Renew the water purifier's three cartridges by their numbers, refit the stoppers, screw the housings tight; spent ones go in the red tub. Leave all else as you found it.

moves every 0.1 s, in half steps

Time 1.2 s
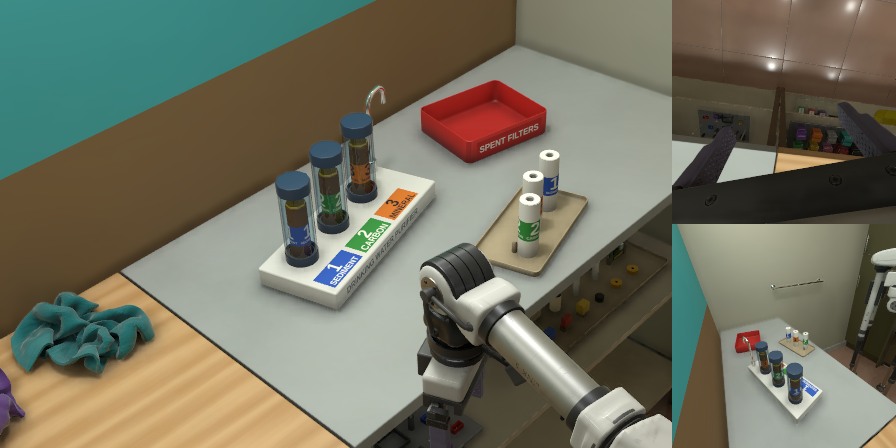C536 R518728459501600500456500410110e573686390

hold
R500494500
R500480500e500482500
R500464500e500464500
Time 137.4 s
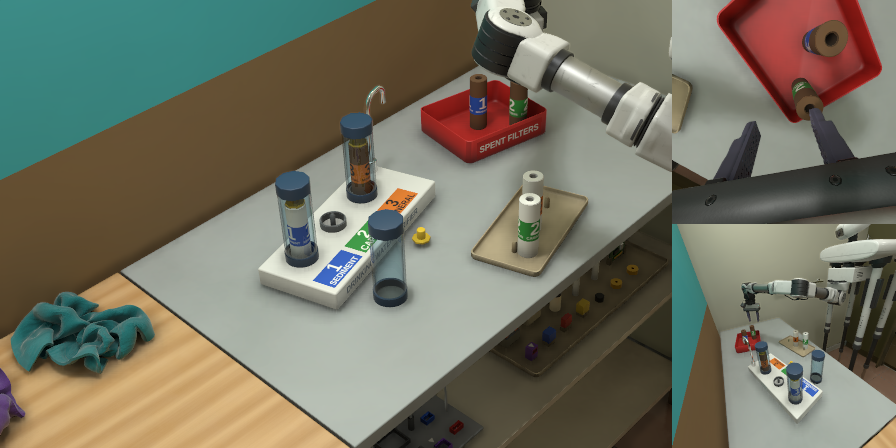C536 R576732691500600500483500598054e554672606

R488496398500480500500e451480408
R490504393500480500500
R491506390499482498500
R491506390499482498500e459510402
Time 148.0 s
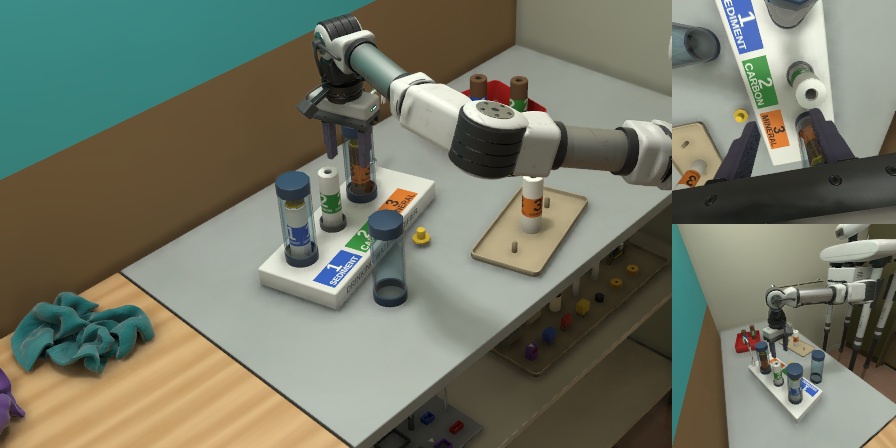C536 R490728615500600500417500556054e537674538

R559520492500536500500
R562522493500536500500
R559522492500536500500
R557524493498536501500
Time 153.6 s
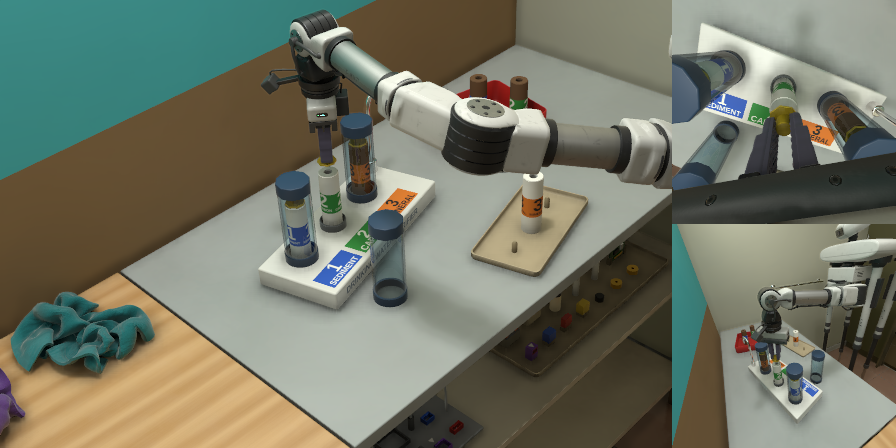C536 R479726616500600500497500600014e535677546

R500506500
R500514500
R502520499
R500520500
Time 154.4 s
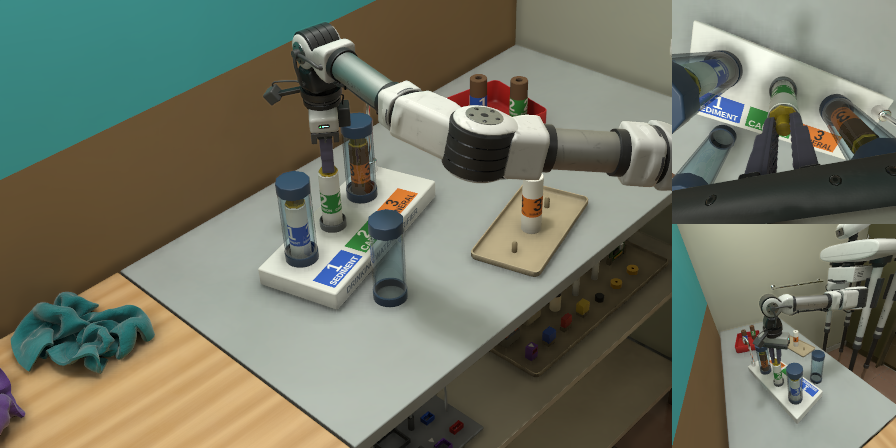C536 R479731616499600500497500600014e534679545

R500522500
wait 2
R498516501
R498510501
R501504502
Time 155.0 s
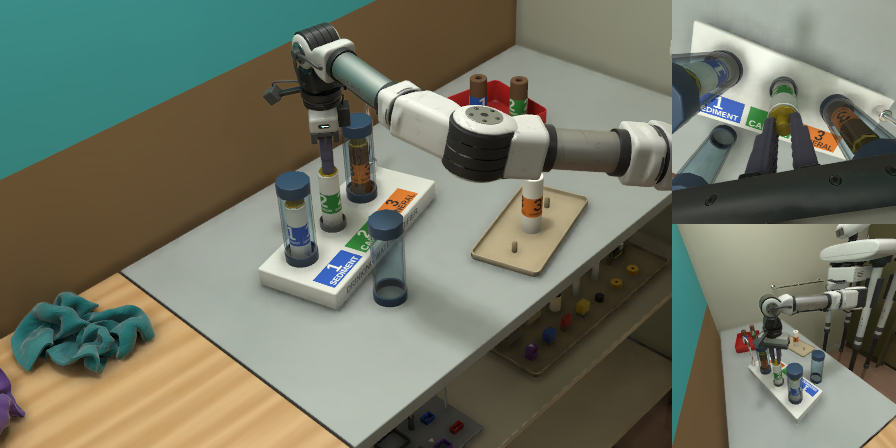C536 R479731616500600500497500600014e534679545

R500498500
hold
R500498500
hold
hold
R500500500500500500532
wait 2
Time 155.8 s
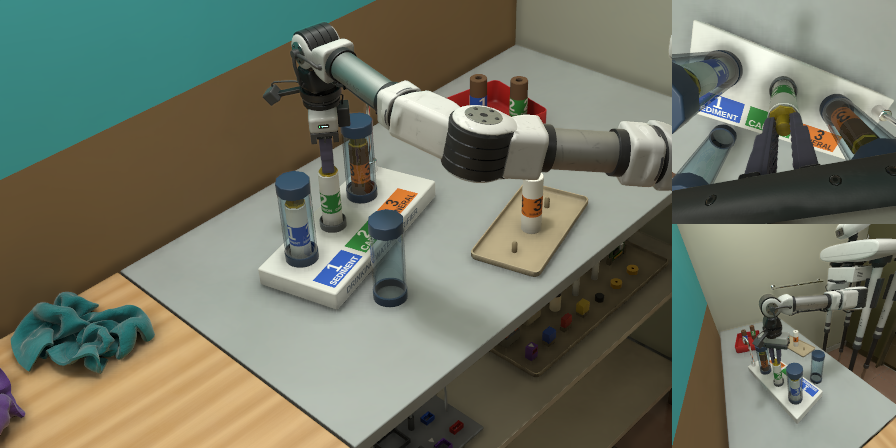C536 R479731616500600500497500600014e535679545

hold
hold
hold
hold
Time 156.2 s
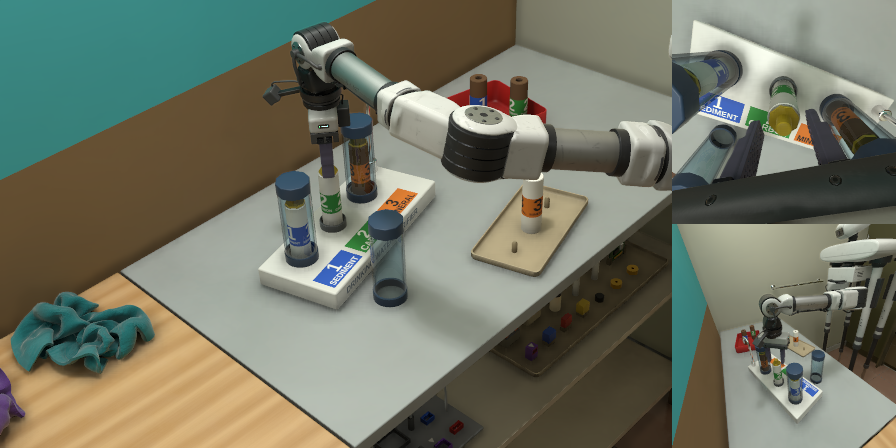C536 R479731616500600500497500600046e535679545

hold
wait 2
R502484499500496500531
R505466493500490500500
R514452475500484500500
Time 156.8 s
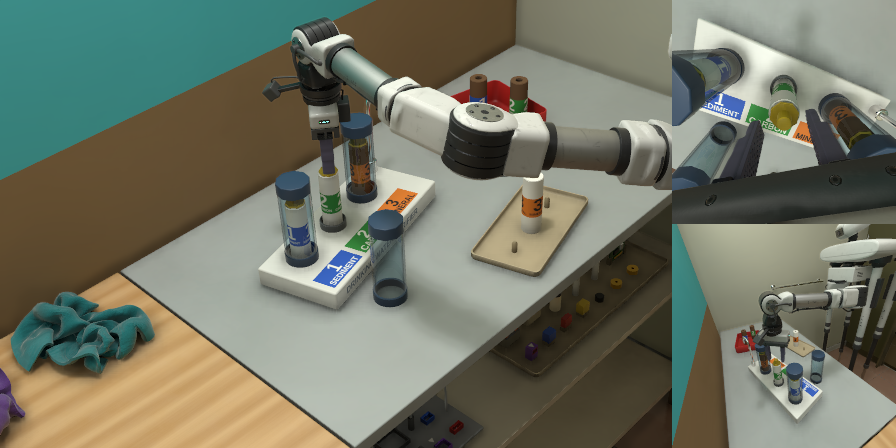C536 R480728616500600500494500600046e535677545

R528452454500478500500e514480448
R542470429500474500500e522482417
R551494411500474500500e530488397
R555508402500474500500
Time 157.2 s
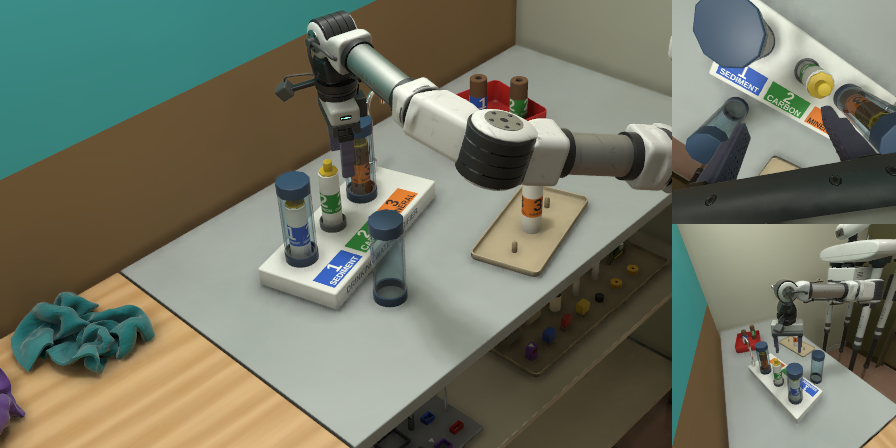C536 R487722602499600500477500597077e539673528

R559512400499476498500
R558512403499476498500
R555510409499478498500
R542508429501482497500
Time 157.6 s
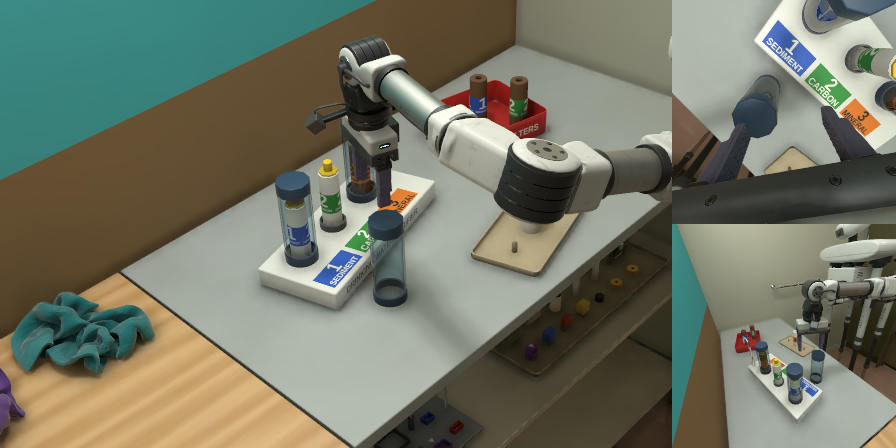C536 R499724582499600500460500592077e550672507

R527506452501488497500
R511506478
R504502494
R500502500500500500500
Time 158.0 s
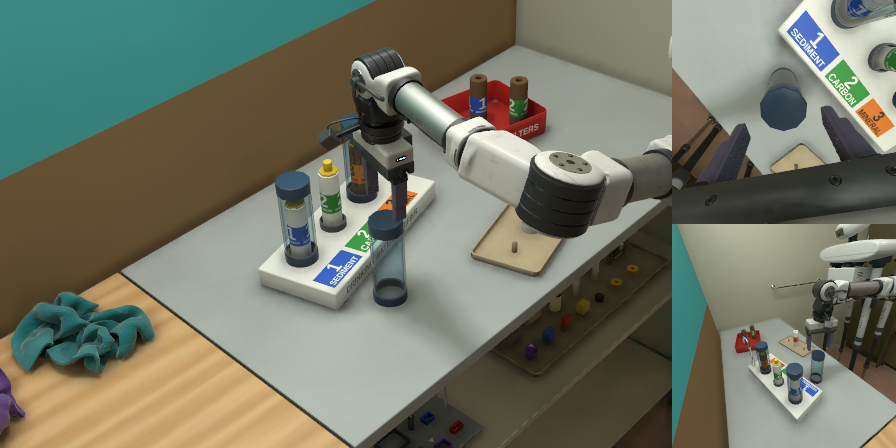C536 R503725576500600500455500589077e554672501

R500500500
R500502500
R500510500
R497524499
R497544499
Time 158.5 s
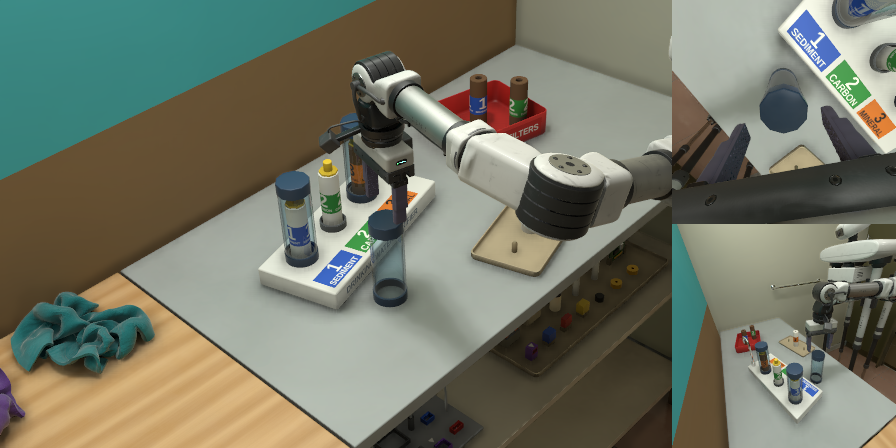C536 R502727576500600500455500589077e554673501

R497560499
R499568498
R499566498
R500552500
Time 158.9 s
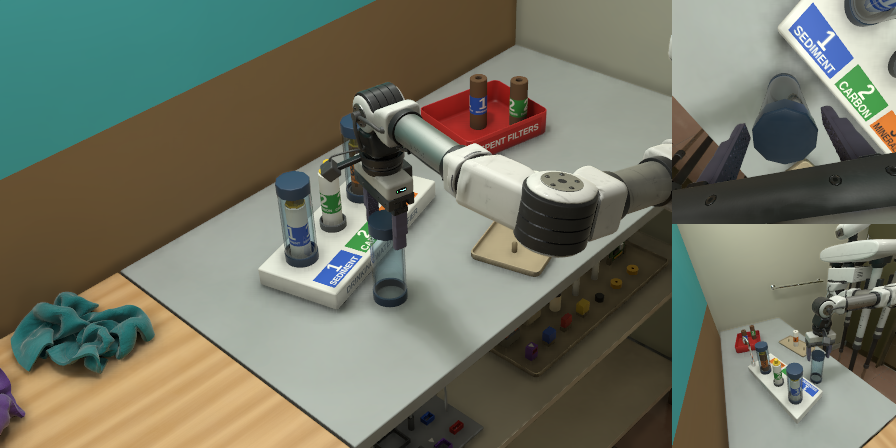C536 R502741575500600500455500589077e552679500

R500534500
R500516500
hold
R500500500
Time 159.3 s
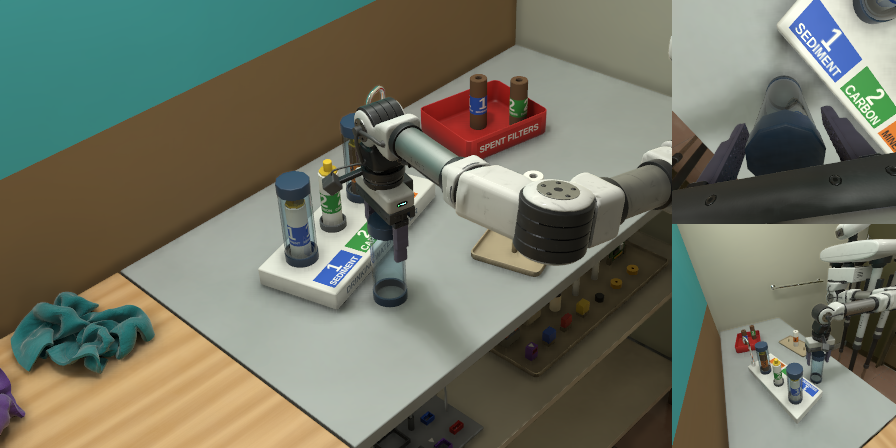C536 R502745575500600500455500589077e552681500

hold
R500500500500500500460
R500500500500500500460
R500500500500500500460
R500500500500500500460
R500500500500500500460
